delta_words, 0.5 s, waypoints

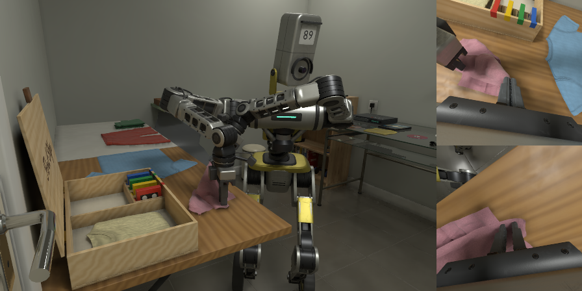R 17 406 817, -1 100 4, 21 4 -98, 13. L -17 325 972, -57 76 -29, -46 0 89, 2. Base. Camera 423, 0 27 96, 100 -1 0

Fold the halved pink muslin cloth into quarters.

R down 2 close 10 L open 2 B500500500
